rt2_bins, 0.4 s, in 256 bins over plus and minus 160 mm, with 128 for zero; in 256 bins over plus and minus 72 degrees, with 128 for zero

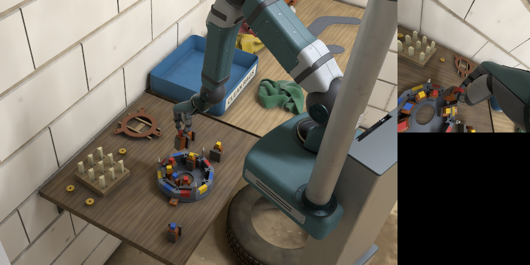R 511 64 181, -7 10 -99, 100 -4 -8, 2, tips 15 33 124, 16 57 125, 6 44 64. Base. Camera -327 785 1214, 53 -50 -68, -66 -75 5

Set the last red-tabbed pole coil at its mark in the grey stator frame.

0 85 101 120 132 129 114 255 128 128 128 128 128 128 128 128 128 128 128 128
